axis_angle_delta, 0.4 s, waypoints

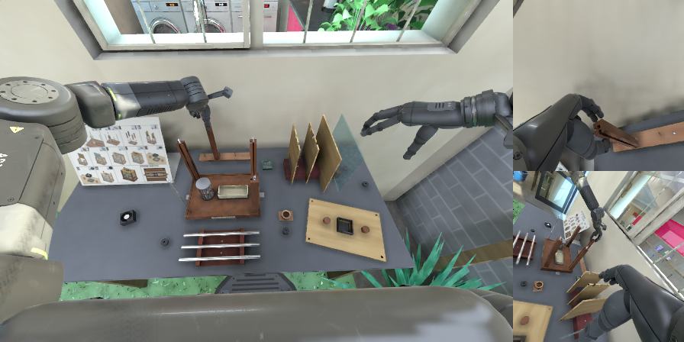R 386 -346 374, 12 17 -98, 56 80 21, 96, tips 15 -12 123, 21 106 124, 4 106 125, -13 107 122, -28 104 102. L 660 174 231, 4 1 -100, -96 -27 -4, 39, tips 15 -20 124, 24 -74 126, 6 -74 126, -10 -40 66, -21 -39 59. Base. Head -2 54. Camera 67 -5 711, 58 -2 -81, -3 -100 0

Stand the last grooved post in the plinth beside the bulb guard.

right position: 0.0 0.0 0.0; thumb: 0.0 0.0 0.0; ring: 0.0 0.0 0.0
left position: 0.0 0.0 -1.1; rotation: -0.31 -0.95 0.00 0.1; gripper: 4.0; thumb: 0.0 0.0 0.0; index: 0.0 0.0 0.0; middle: 0.0 0.0 0.0; ring: 0.0 0.0 0.0; little: -0.1 0.0 -0.1
base: 0.0 0.0 0.0
head: -0.1 0.0
